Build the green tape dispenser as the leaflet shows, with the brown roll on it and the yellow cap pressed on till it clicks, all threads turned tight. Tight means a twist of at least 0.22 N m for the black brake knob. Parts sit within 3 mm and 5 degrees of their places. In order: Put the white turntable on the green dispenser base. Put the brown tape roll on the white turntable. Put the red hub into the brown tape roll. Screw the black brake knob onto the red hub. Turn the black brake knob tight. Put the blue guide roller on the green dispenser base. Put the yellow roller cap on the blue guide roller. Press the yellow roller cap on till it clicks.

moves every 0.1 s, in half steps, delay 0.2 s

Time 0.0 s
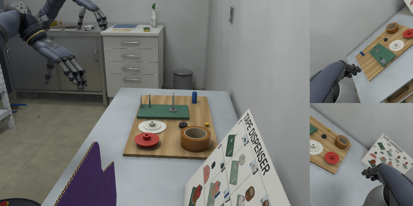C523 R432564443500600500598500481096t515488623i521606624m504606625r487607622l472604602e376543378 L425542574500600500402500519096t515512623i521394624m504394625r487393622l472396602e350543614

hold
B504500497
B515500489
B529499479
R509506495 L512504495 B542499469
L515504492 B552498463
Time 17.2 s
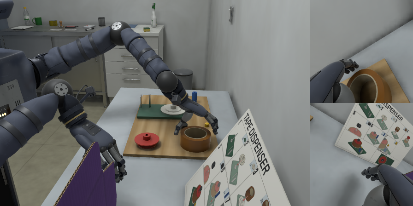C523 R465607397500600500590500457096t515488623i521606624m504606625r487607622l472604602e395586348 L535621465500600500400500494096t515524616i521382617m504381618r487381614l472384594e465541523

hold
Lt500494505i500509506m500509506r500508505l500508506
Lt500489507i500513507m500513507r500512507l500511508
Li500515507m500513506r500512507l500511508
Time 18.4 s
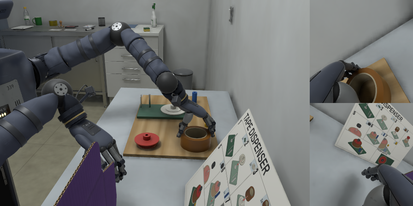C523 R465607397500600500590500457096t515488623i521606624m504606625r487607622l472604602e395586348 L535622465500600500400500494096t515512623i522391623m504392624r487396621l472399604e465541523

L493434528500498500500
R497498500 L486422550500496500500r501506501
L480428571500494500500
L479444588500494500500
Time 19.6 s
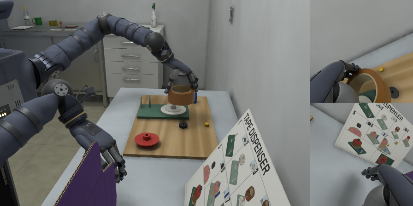C523 R465607397500600500590500457096t515488623i521606624m504606625r487607622l472604602e395586348 L524594514500600500402500481096t514514622i522392623m504393625r487398622l472400604e442539566

L479526582501496501500
L487558557
L494582527
L498582504t501457504i497525505m502514501r501506501
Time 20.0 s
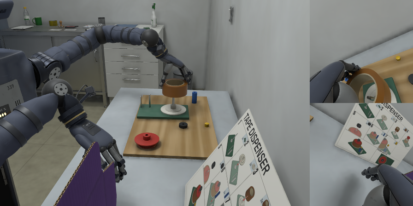C523 R465607397500600500590500457096t515488623i521606624m504606625r487607622l472604602e395586348 L520597530500600499403500477096t514514622i522392623m504393625r487398622l472400604e435550577

L499564499
L499536499
L497514500
hold
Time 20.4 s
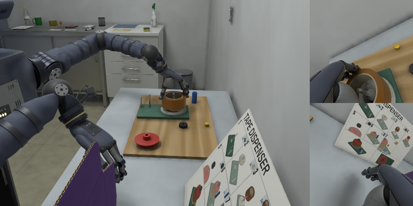C523 R465607397500600500590500457096t515488623i521606624m504606625r487607622l472604602e395586348 L519613532499600500403499477096t514514622i521392623m504393625r487398622l472400604e434558580

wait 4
L500496500
hold
hold
hold
L499506499
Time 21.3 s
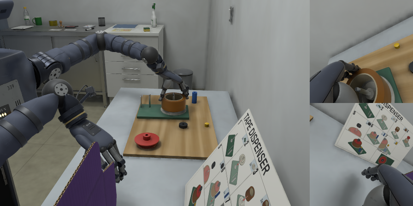C523 R465607397500600500590500457096t515488623i521606624m504606625r487607622l472604602e395586348 L519613532500600500403500477096t515513623i521392623m504393625r487398622l472400604e434558580

L499512496
L499514499t500458504r502506501
L499510499
hold
L499500499
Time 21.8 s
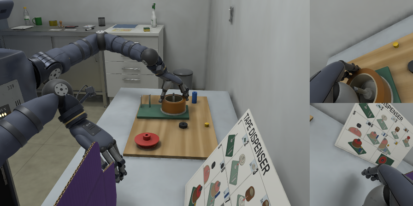C523 R465607397500600500590500457096t515488623i521606624m504606625r487607622l472604602e395586348 L519615532500600500403500477096t515513623i521392623m504393625r487398622l472400604e434558579

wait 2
L500502500t500480505i498513504m500507501r501503501
Lt501500500i500501500m500501500r500501500
Lt500501499i500499499m500498499r500498500l500498499
Lt500502499i500498498m500497498r500497500l500497498
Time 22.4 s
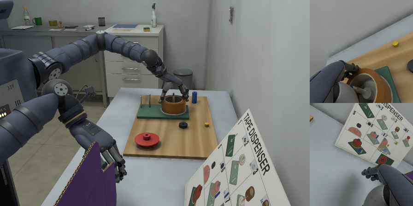C523 R465607397500600500590500457096t515488623i521606624m504606625r487607622l472604602e395586348 L519616532500600500403500477096t515515622i521392623m504393625r488398622l472400604e434558579

Lt500502499i500494497m500495498r500495499l500495497
Lt500503498i500494496m500494497r500490495l500493496
Lt500504497i500493495r500491495
Lt500502498i500493494m500497498l500495497
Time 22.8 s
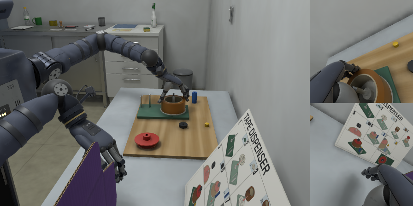C523 R465607397500600500590500457096t515488623i521606624m504606625r487607622l472604602e395586348 L519616531500600500403500477096t515519620i521390622m504389623r487394621l472396602e434558579

Li500497496m500499499r500497499l500497498
Li500500499
Lt500500499i500502502l500499499
hold
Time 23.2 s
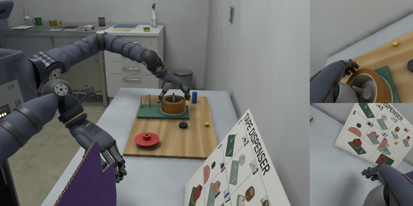C523 R465607397500600500590500457096t515488623i521606624m504606625r487607622l472604602e395586348 L519616532500600500403500477096t515521618i521384617m504386621r487385617l471389598e434558579

L500488500
L500472500l500498498
L496454493t500493505i500508505m500509505r500509504l500510506
L489442478t500489506i500512506m500512505r500513504l500513508
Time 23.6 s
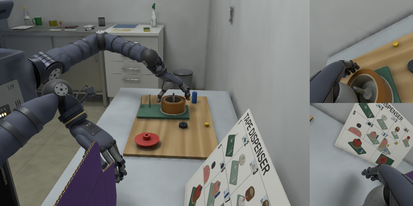C523 R465607397500600500590500457096t515488623i521606624m504606625r487607622l472604602e395586348 L519614531500600500403500477096t515521618i521386619m504386621r487385617l472391599e434558579

L480452453t500488505i500514505m500512503r500512504
L469478426t500486503i500514503m500512501r500509501l500510504
L462500411500502500500t500489501i500510500m500512500r500514501l500509503
L460510407t500494500m500512500r500512500l500508502e528454459
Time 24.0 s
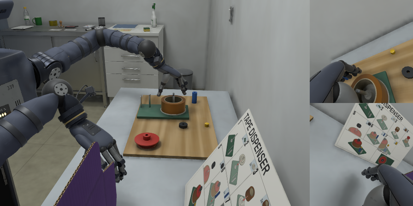C523 R465607397500600500590500457096t515488623i521606624m504606625r487607622l472604602e395586348 L516605525500600500403500477096t515510623i521401626m504398625r487397621l472404606e435553578

L460514407500502500500t500501500i500502498m500512500r500512500e533458452
L459516408500504500500t500497500i500506499m500505500r500505500
L459514408t500489500i500503500m500504500r500504500
L459514408t500489500i500504500
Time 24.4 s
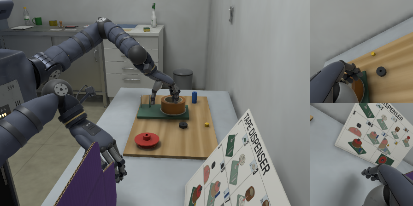C523 R465607397500600500590500457096t515488623i521606624m504606625r487607622l472604602e395586348 L506607502500600500402500479076t515503625i521410626m504414625r488413622l472413609e443540566

L460516407499502501500t500499500m500502500
L462516408500504500500t501488500i500510499m500505499
L462518411t500497500i500501500m500501500
L463522415499502501500t501483499i500506500m500504500e535490421
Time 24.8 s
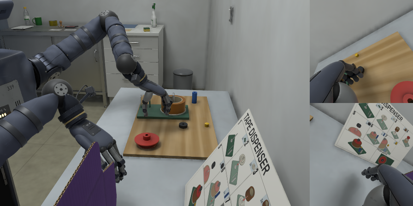C523 R465607397500600500590500457096t515488623i521606624m504606625r487607622l472604602e395586348 L498611482500600500402500481063t515493625i521415626m504416625r488414622l472413609e450531549

L469524431499502501500t500503499i500497500m500498500e535514443
L482524455m500498500e529522464
L490520477e517516480
Lt500504500
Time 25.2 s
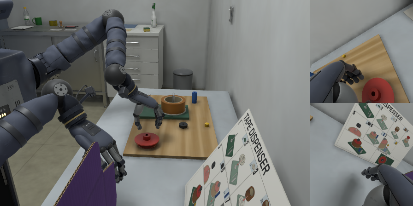C523 R465607397500600500590500457096t515488623i521606624m504606625r487607622l472604602e395586348 L492615468500600501402500482052t515485624i521418625m504417625r488414622l472413609e456531537

hold
hold
hold
hold
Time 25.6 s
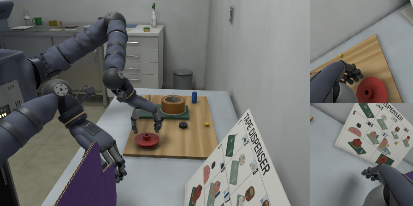C523 R465607397500600500590500457096t515488623i521606624m504606625r487607622l472604602e395586348 L491617466500600500402500482060t515491624i521416625m504415625r488414622l472413609e458533534

hold
L500500500
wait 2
L500514500t500494500i500509500m500508500r500508500l500506500
L500526500i500511500m500511500r500511500
L501530499t500494500i500505500m500505500r500506500l500505500
L501526499t500496500i500504500m500505500r500505500l500505500
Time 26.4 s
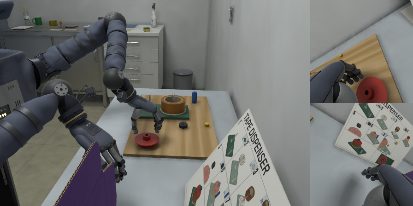C523 R465607397500600500590500457096t515488623i521606624m504606625r487607622l472604602e395586348 L491618466500600500402500482058t515490624i521417625m504417625r488416622l472414609e459533534

L500516500t500496500m500502500l500505500
Lt500496500
Lt500498500
Lt500489499i500506499m500503500
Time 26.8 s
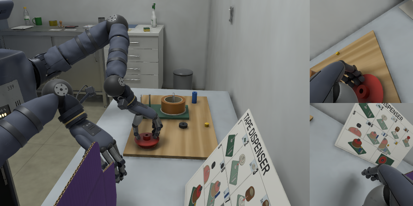C523 R465607397500600500590500457096t515488623i521606624m504606625r487607622l472604602e395586348 L491624466500600500402500482043t515484624i521425625m504425625r488425622l472422609e460536532

Lt500494500i500504500m500504500r500504500l500504500
Lt500489500i500511500m500512500r500512500l500512500
Lt500500501i500500501m500501500r500507500l500507500
Lt500491498i500505499m500502499r500506500l501506500
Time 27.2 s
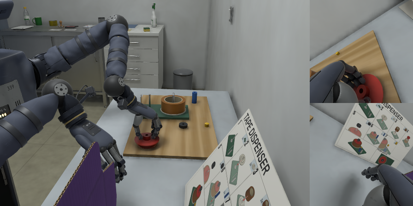C523 R465607397500600500590500457096t515488623i521606624m504606625r487607622l472604602e395586348 L491624466500600500402500482030t515475624i521431625m504429625r488428622l472426609e460536532

Lt500501500i500502500m500501500r500504500l501504500
Lt501491498i500507499m500505500r500506500l500506500
Lt501485496i500511498m500507499l500504500
Lt502479493i500511496m500507498
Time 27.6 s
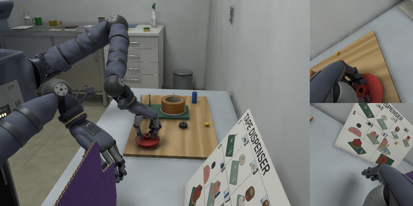C523 R465607397500600500590500457096t515488623i521606624m504606625r487607622l472604602e395586348 L491623466500600500402500482022t515472624i521436625m504434625r488438622l473436609e460536532

L500498500
L501488504t502479493i499511496m501509497r500502500l500502500
L504474510i499512497
L511460528t501480493m501510496
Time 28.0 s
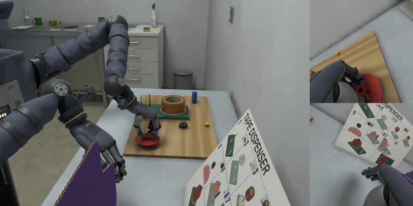C523 R465607397500600500590500457096t515488623i521606624m504606625r487607622l472604602e395586348 L491623466500600500402500482018t516468623i522437625m504434626r488440622l472438609e460536532

L520452549i499513496
L528450568500498500500t501479492
L533452580
L536456586500498500500
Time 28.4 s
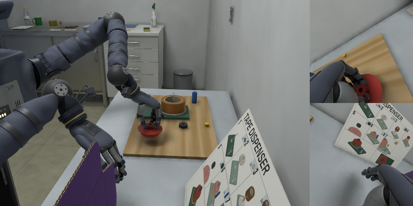C523 R465607397500600500590500457096t515488623i521606624m504606625r487607622l472604602e395586348 L494614474500600500402500482017t516468623i522437625m504434626r488442622l472440609e456533540

L536460586500498500500
L534464587e461536574
L536464589501498499500e463542567
L538464589501496499500e465540557
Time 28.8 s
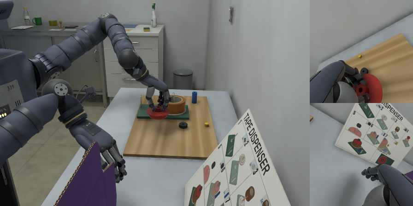C523 R465607397500600500590500457096t515488623i521606624m504606625r487607622l472604602e395586348 L502605492500600499402500480017t516468623i522437625m504434626r488442622l472440609e447536558

L537464587
L536466589500498500500
L536470589500498500500
L536478586
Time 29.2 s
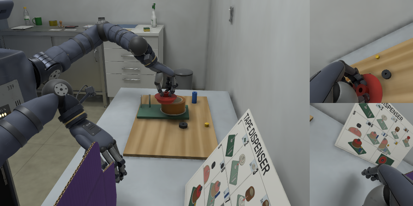C523 R465607397500600500590500457096t515488623i521606624m504606625r487607622l472604602e395586348 L511597514500600499402500479017t516468623i522437625m504434626r488442622l472440609e438548574

L533488580503498500500
L523506557t500480493m500511496
L514520531
L505516512
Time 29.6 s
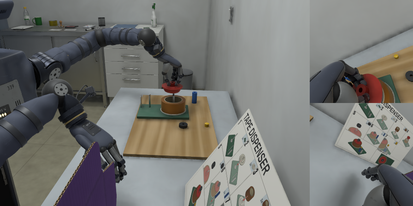C523 R465607397500600500590500457096t515488623i521606624m504606625r487607622l472604602e395586348 L518594529500600500403500478017t516468623i522437625m504434626r488442622l472440609e434554578

hold
hold
hold
hold
hold
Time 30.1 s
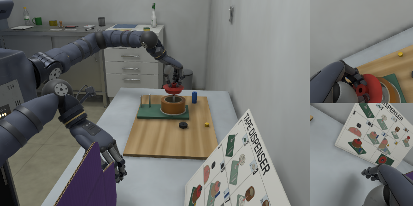C523 R465607397500600500590500457096t515488623i521606624m504606625r487607622l472604602e395586348 L519597532500600500403500477017t516468623i522438625m503434626r488442622l472440609e434557579

L499498499
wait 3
L500500500499500499500
L500504497498500494500t500480493m502512495
L500508497498500494500
L500510500
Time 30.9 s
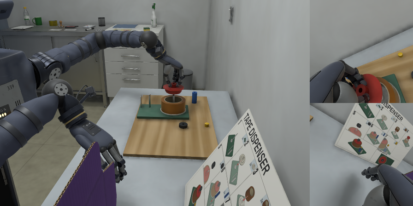C523 R465607397500600500590500457096t515488623i521606624m504606625r487607622l472604602e395586348 L519597532501600500403501477017t516468623i522438625m503434626r488442622l472440609e433557580

L500510500
L500510500
L500508500
hold
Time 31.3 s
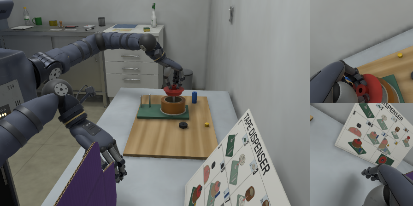C523 R465607397500600500590500457096t515488623i521606624m504606625r487607622l472604602e395586348 L519599531503600499403502477017t516469624i522438625m505434626r488442622l472440609e433559580

hold
hold
L499512499
L499528499
L500540500
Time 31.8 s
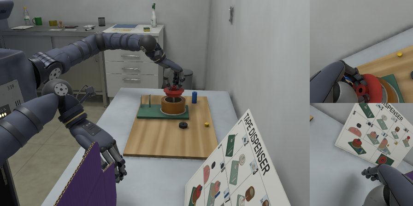C523 R465607397500600500590500457096t515488623i521606624m504606625r487607622l472604602e395586348 L519600531503600499403502477017t516469624i522438625m505434626r488442622l472440609e433559580

L500542500
L500532500
L499522501
L500510500
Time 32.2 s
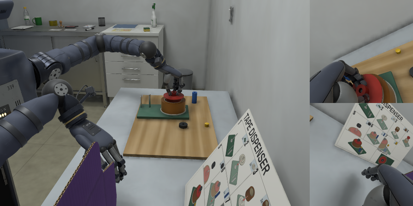C523 R465607397500600500590500457096t515488623i521606624m504606625r487607622l472604602e395586348 L519608531503600499403502477017t516469624i522438625m505434625r488442622l472440609e433561581

hold
hold
hold
Lt501482494i499509497m500511495
